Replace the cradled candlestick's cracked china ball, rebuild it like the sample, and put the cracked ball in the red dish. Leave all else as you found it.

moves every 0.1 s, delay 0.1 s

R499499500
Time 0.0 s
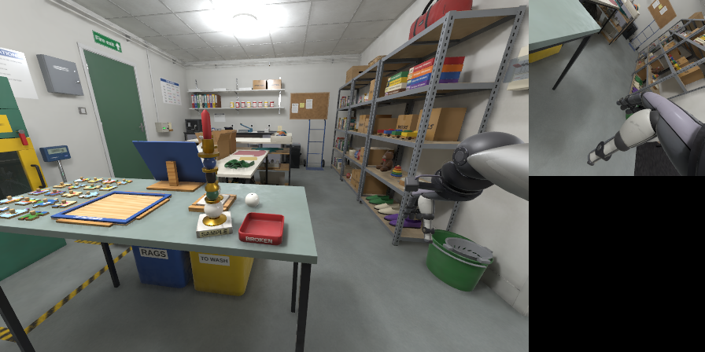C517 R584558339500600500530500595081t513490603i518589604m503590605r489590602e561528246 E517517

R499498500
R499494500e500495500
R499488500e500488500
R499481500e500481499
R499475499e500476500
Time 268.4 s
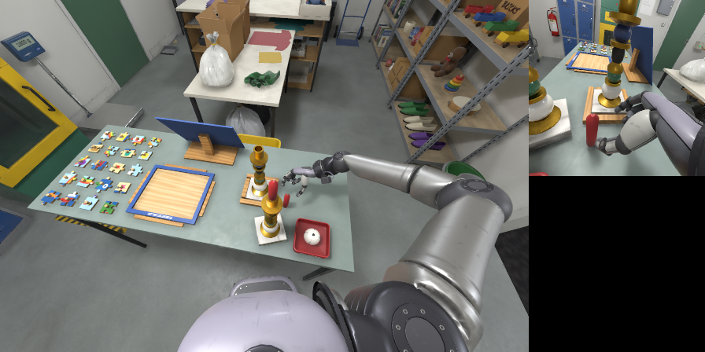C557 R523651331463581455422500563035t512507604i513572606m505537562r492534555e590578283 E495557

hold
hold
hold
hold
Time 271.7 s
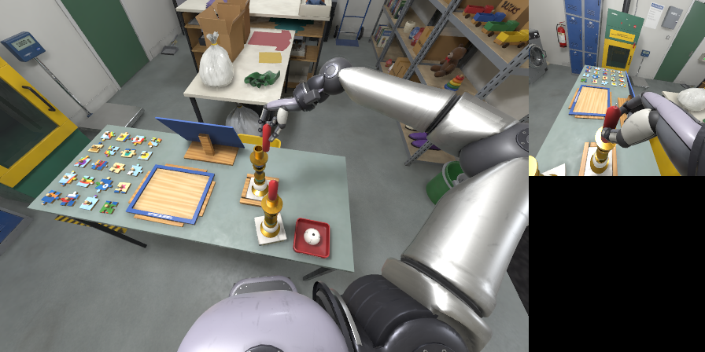C557 R497587339465582454420501560009t513523604i513552606m505537555r492535549e578549290 E495557

R491502504
hold
hold
hold
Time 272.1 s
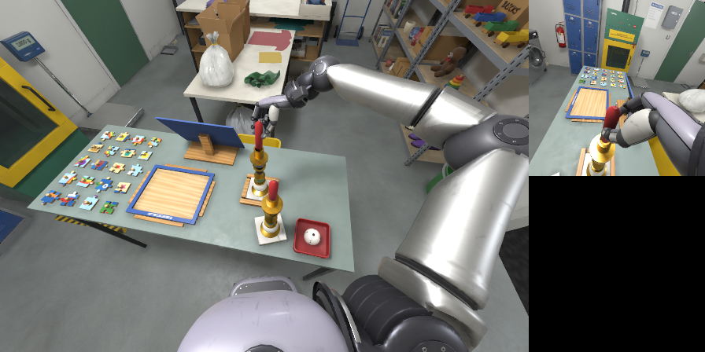C557 R494588341465582454420500561009t513523604i513552606m505537555r492535549e576550292 E495557

R498500499501500499500
R498500499
R497500499500500498500
R497501499500500498500
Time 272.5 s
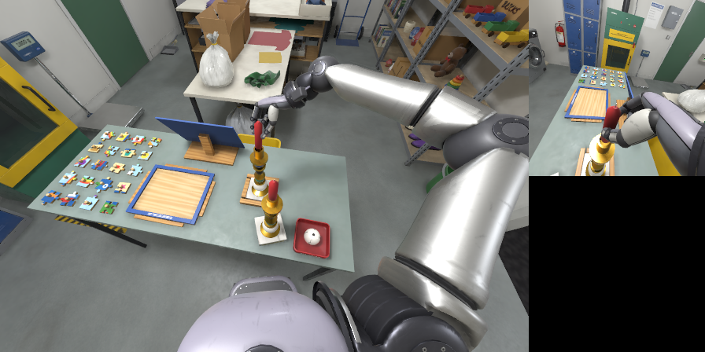C557 R494588341466582454420501561009t513523604i513552606m505537555r492535549e576549292 E495557

R498503499
R499507499500500499500t502508498r500501499
R499511499
R499515499
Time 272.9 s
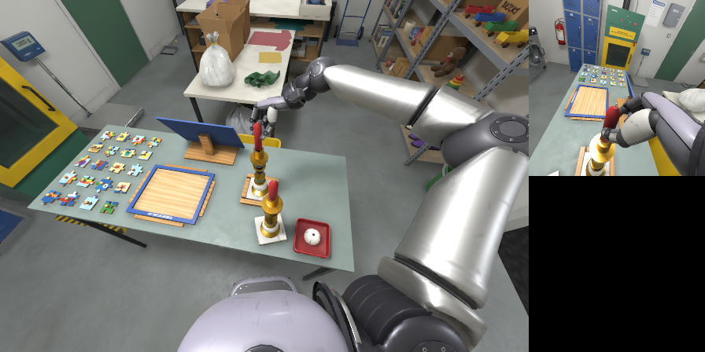C557 R494590341467583454420502561009t513523604i513552606m505537555r492536548e576549292 E495557

R499516499
R499514499
R499509499
hold
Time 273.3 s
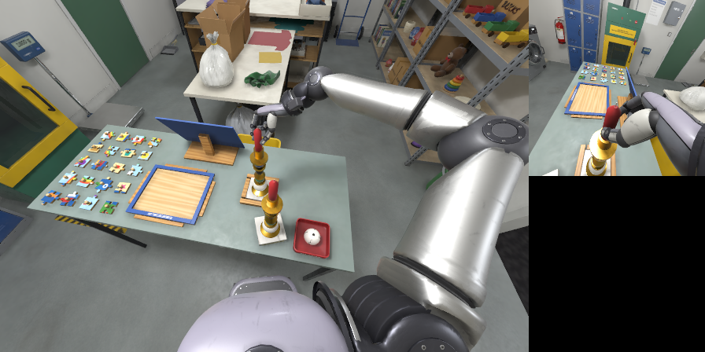C557 R494595341467582454420502560009t514523604i513552606m505537555r492536548e576551293 E495557

hold
hold
hold
R499500500500499500500t500504499i500496499
R499499500500498500500t499500500i500499500
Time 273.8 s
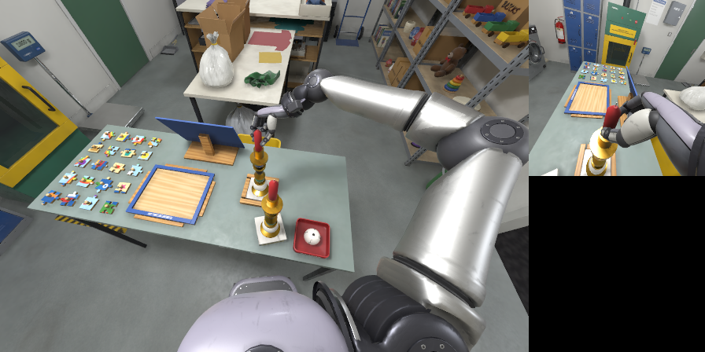C557 R494595341467583454420502560009t514523604i513552606m505537555r492536548e576551293 E495557

R498499499500497500500t500499500i500502500
R498499499500497500500t500497500i500503500
R498500499500497500500t500496500i500504500
R499499500500497499500t500492500i500509500m500500502r500499502
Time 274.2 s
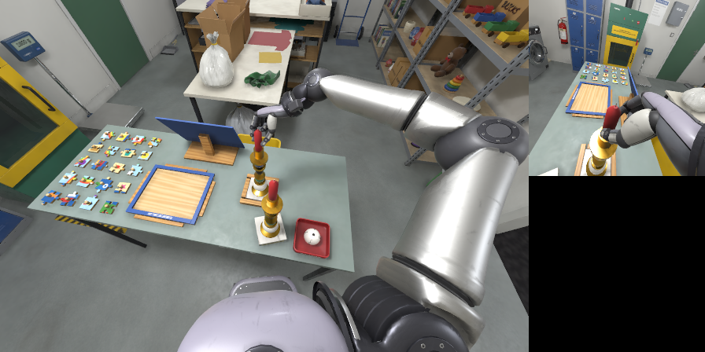C557 R494595341468582453419502558012t513521605i513555606m505537555r492536548e575552293 E495557

R503496505500499499500t500485500i500516500m500500504r500499504
R509492510t500479500i500522500m500500505r500498505e500503501
R520485517500503500500t499484500i499518500m500500505r500499505
R532480520500504500500m500500504
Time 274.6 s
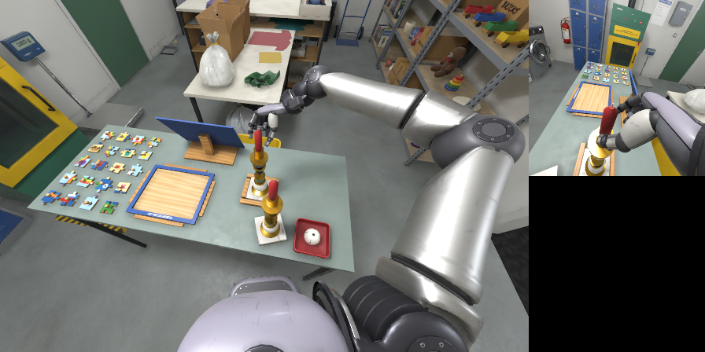C557 R495594343470583453418502557039t513504605i513574606m505537559r492534552e575552294 E495557

R544476511500504500500i500504499r500500502
R554474496
R559474484r500500501
R558476478
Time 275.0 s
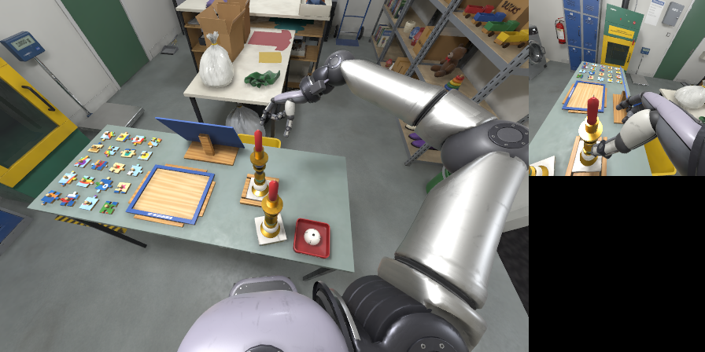C557 R510587346467583454420502560048t512498605i513580605m505537562r492534555e582551288 E495557

R547481480
R534486485
R519492491
R509495496
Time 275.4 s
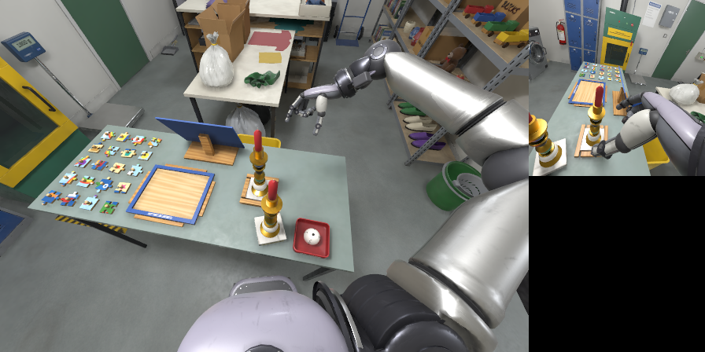C557 R524581340467583454420502561048t512498605i513581605m505537562r492534555e589552281 E495557

R503498498
hold
hold
hold
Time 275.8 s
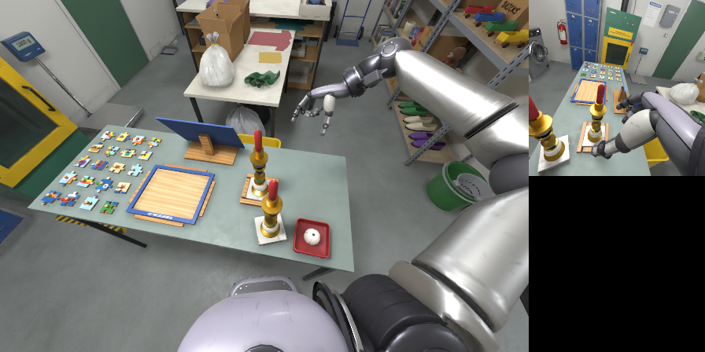C557 R526580340468583454420502560048t512498605i513581605m505537562r492534555e589552280 E495557

hold
hold
hold
hold
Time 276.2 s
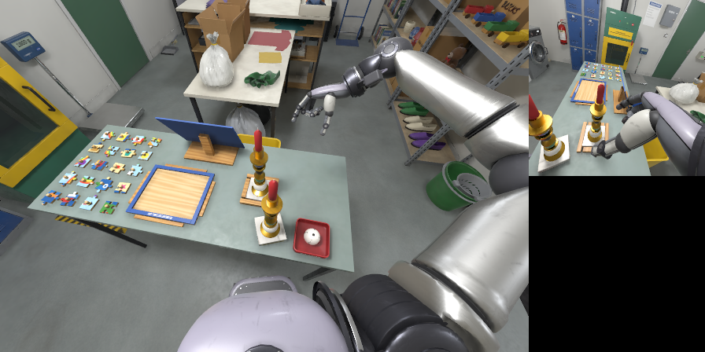C557 R526580340468583454420502560048t512498605i513581605m505537562r492534555e589552280 E495557

hold
hold
hold
hold
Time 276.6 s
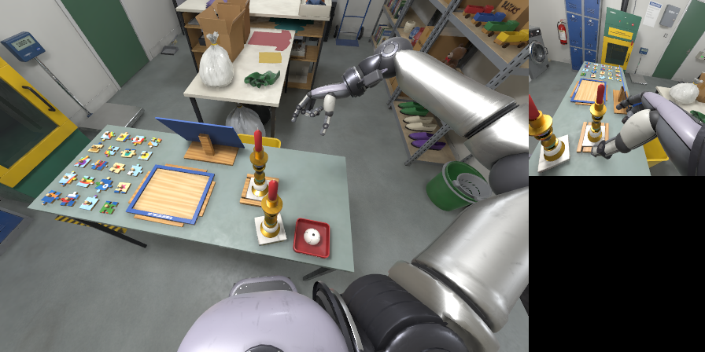C557 R526580340468583454420502560048t512498605i513581605m505537562r492534555e589552280 E495557

done
